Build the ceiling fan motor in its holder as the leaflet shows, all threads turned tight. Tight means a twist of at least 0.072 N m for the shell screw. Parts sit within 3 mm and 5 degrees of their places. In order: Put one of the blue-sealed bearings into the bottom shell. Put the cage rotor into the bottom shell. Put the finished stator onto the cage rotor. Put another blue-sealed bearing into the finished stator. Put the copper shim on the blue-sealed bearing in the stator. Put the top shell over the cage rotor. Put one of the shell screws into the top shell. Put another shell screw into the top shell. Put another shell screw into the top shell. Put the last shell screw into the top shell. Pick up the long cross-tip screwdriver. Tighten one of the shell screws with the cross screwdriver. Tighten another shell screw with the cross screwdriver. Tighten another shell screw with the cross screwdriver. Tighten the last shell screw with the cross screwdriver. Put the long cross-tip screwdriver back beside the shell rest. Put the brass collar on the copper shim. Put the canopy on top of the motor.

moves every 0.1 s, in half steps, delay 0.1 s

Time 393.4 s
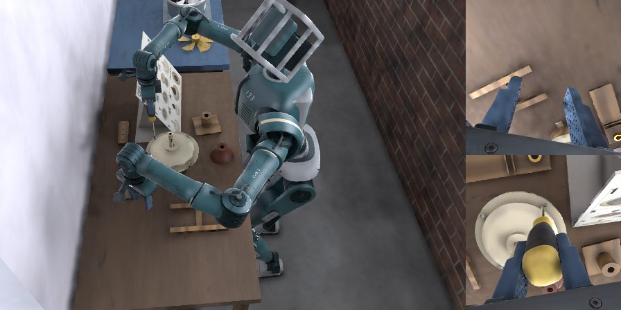C550 R432779544500600500474500597028e465729611 L438776437500600501417500556046e507739411

R502500501500436500500
R500500500500478500500
hold
hold
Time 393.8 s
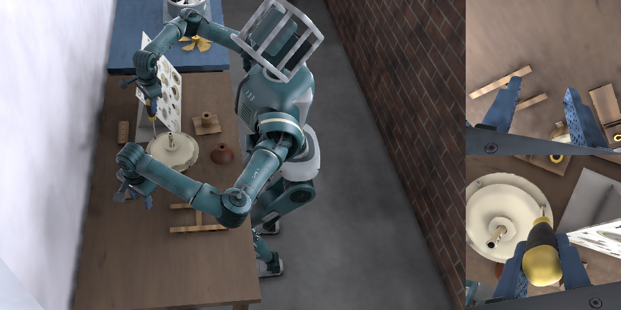C550 R432780544500600500439500579028e464731612 L438776437500600501417500556046e507739411

R502506501
R502512501500508500500
R500510500500548500500e503490500
R500510497500592500500
R497510498501610498500
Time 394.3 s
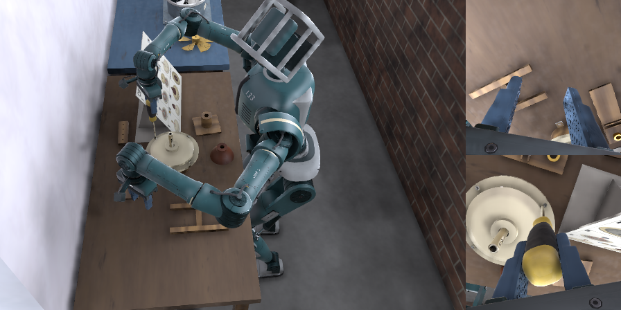C550 R432780544500600500452500588028e464730612 L438775437500600501417500556046e507739411

R497510498500614497500
R496510499500616497500
R496510499501614498500e505484493
R496510499501614498500e505482493
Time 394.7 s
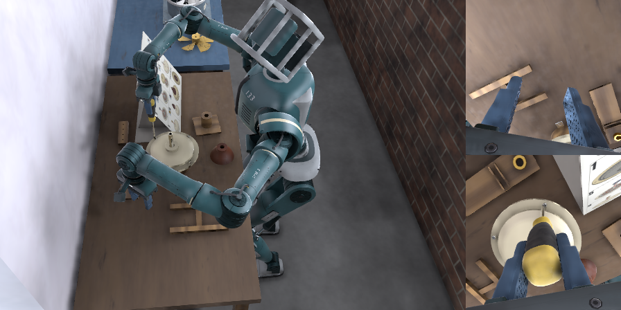C550 R432780544500600500534500594028e465728611 L438776437500600501417500556046e507739411

R496510502500616497500e505484496
R496510502498616499500
R496510502498614499500
R496510502500614497500
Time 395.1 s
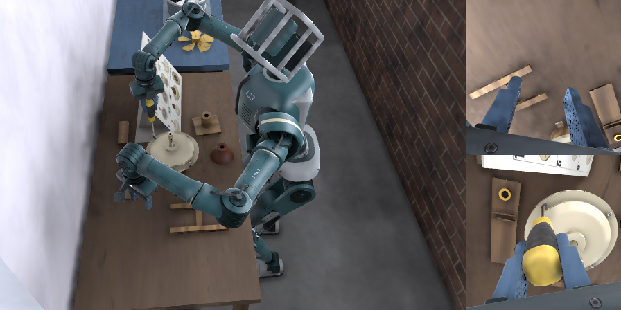C550 R431780544499600500594501535028e466723610 L438776437500600501417500556046e507739411

R496510502500614497500
R498510503500614500500e508480496
R499510504498616499500e510478497
R499510504498616499500e510480497
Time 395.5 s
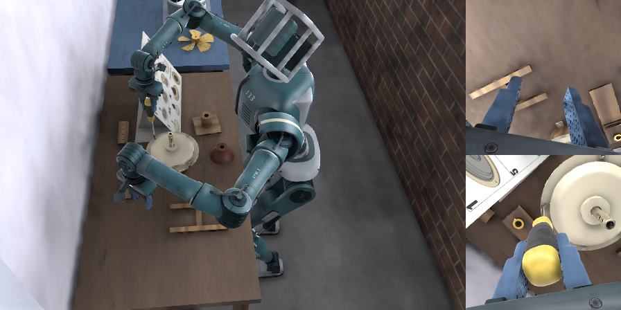C550 R430780544500600500588500452028e468719609 L438775437500600501417500556046e507739411

R500510503498614499500e509480494
R500510503500614500500
R502510501500614500500
R502510501498614499500
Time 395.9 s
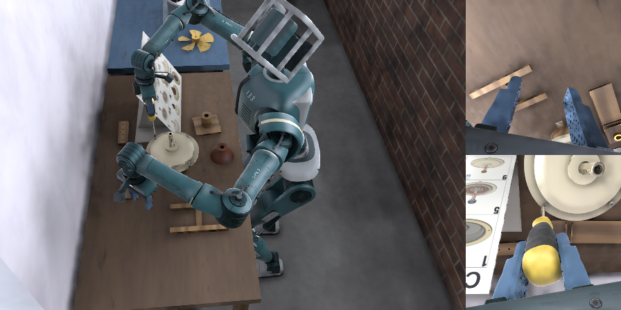C550 R430780545500600500530500405028e470714608 L438775437500600501417500556046e507739411

R502510501498616499500
R502510501498616499500
R503510500500606500500e514472483
R501504498499560502500
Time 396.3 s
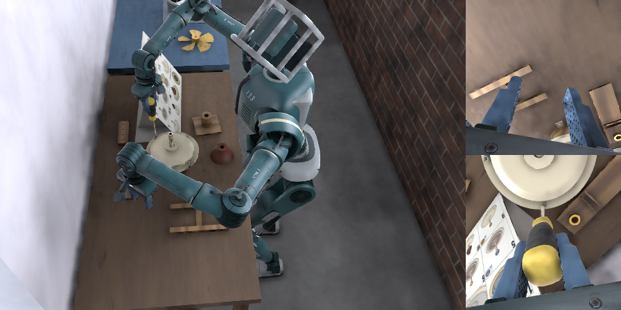C550 R431780546500600500447500415028e473710606 L438775437500600501417500556046e507739411

R498496499500506503500
R496496499500450500500
R497496500500408500500
R497498500500392500500
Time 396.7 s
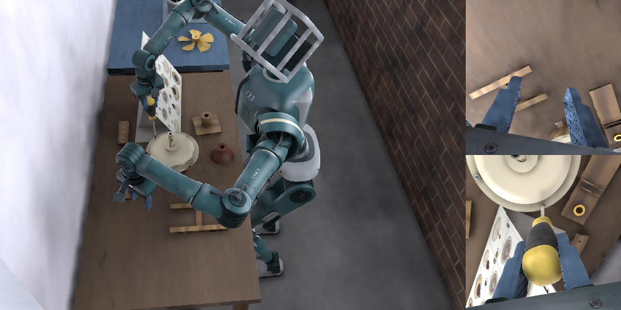C550 R431780546500600500431500427028e473708605 L438776437500600501417500556046e507739411

R496500499502388501500
R497500498502388501500
R498500496500388500500e490520507
R498500496500388500500
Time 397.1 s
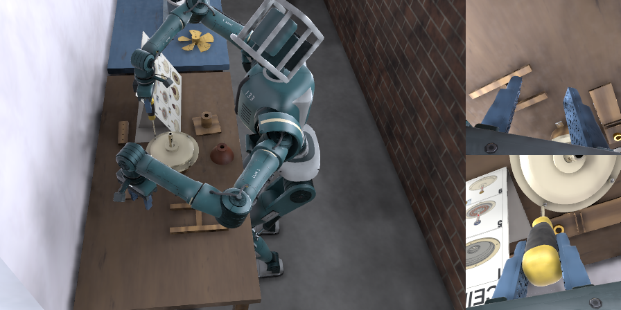C550 R430780545500600501509501400028e470714608 L438776437500600501417500556046e507739411

R500500497500388500500
R501500496500388500500
R501500496499390502500
R502500497500390503500e495514504
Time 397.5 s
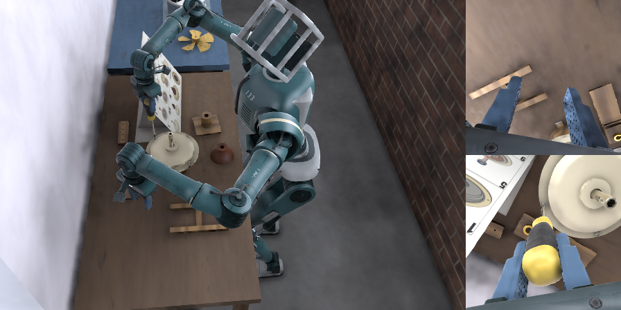C550 R430780544500600500581500442028e468719609 L438776437500600501417500556046e507739411

R504500498502388501500
R502498497502388501500
R504500498500388500500
R504500498500388500500e494514501
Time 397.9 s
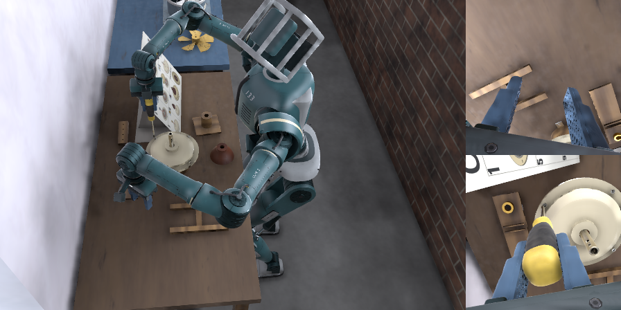C550 R431780544499600500597501522028e466723610 L438776437500600501417500556046e507739411

R504500501502388501500
R504500501502388501500
R504500501502388501500
R503500502503388500500
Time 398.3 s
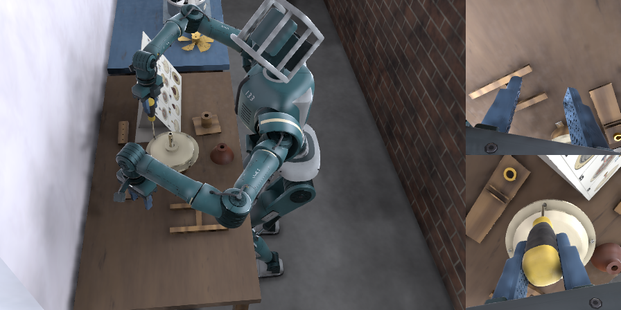C550 R432780544499600500547500588028e465727611 L438776437500600501417500556046e507739411

R503500502503388500500e498510503
R503500502500388500500
R502498504500396500500
R500500503500436500500
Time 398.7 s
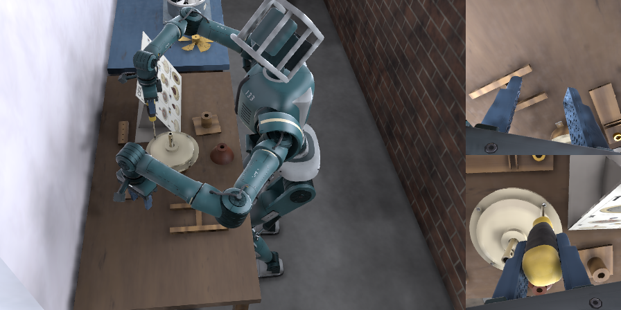C550 R432780544500600500464500593028e464730612 L438775437500600501417500556046e507739411

R500500500500478500500
hold
hold
R500506500
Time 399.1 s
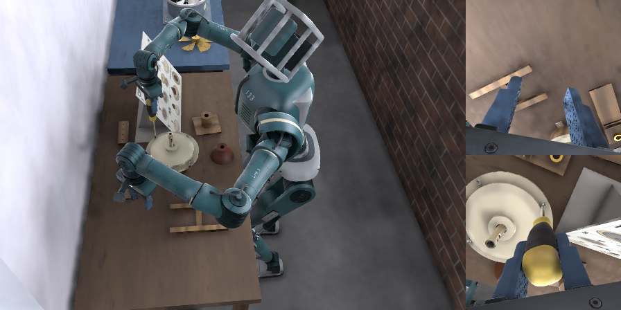C550 R433780545500600500439500579028e464731612 L438776437500600501417500556046e507739411

R500514497500508500500
R500510497500548500500
R498510496500592500500e502488494
R495510497498610499500e503484495
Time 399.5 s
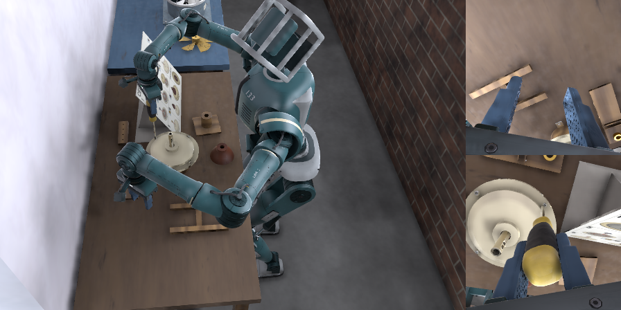C550 R433780544499600500460500592028e464731612 L438775437500600501417500556046e507739411

R495510497498614499500
R497510498498616499500
R496510499500616500500
R496510499498614499500
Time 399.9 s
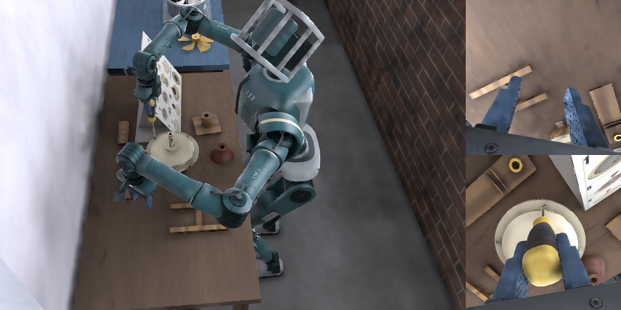C550 R432780543500600500544500590028e465728611 L438776437500600501417500556046e507739411

R494510501498614499500e505484496
R494510501498614499500
R494510501500614500500
R496510502500616500500
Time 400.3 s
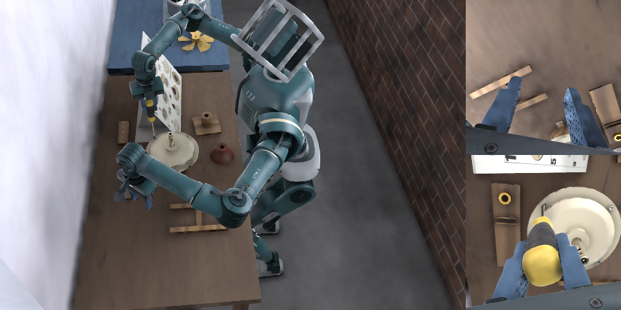C550 R431780544500600500597500525028e466724610 L438775437500600501417500556046e507739411

R497510505498616499500
R497510505498614499500e508480499
R498510503500614500500
R500510503500614500500
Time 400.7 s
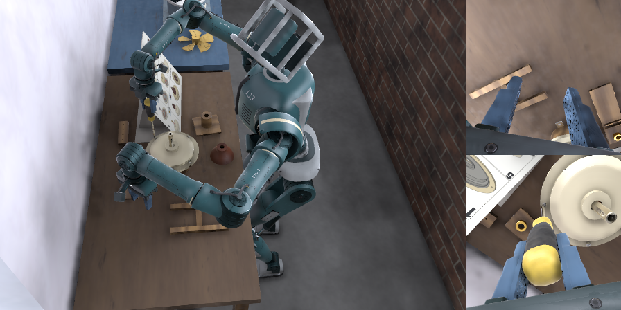C550 R430780544500600500582500443028e467720609 L438775437500600501417500556046e507739411

R500510503500614500500
R500510503498616499500
R500510503498616499500
R502510501499614502500e513474492
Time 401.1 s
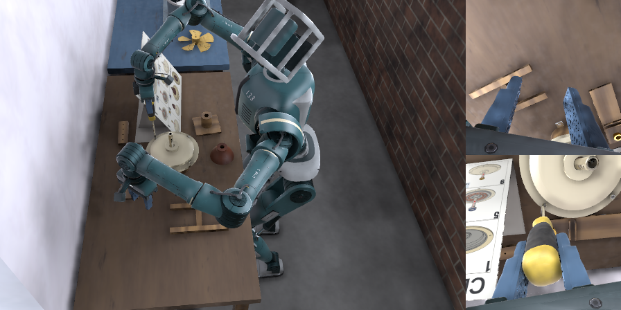C550 R430780545500600501509501400028e469716608 L438775437500600501417500556046e507739411

R502510501499614502500e514470490
R502510501497614500500e513474489
R502510501497606500500
R501504498499562502500
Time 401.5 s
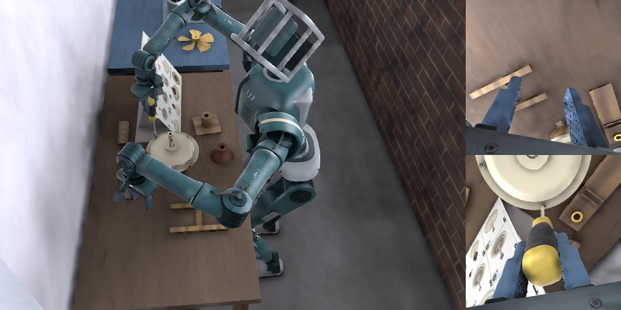C550 R431780546500600500438500421028e472710606 L438775437500600501417500556046e507739411

R498496499500508500500
R496496499500450500500
R497496500499408502500
R497498500499392502500
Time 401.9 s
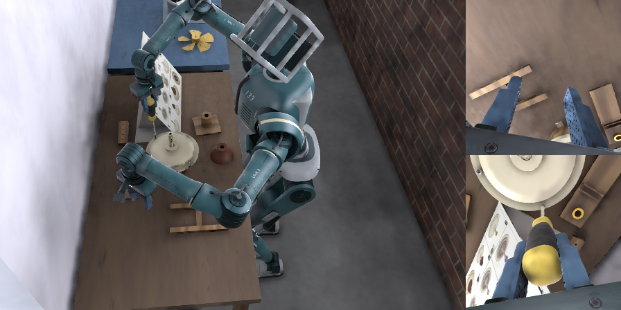C550 R431780545500600500439500421028e473709606 L438776437500600501417500556046e507739411

R496500499502390501500
R497500498502390501500
R498500496500388500500e492518504
R500500497500388500500
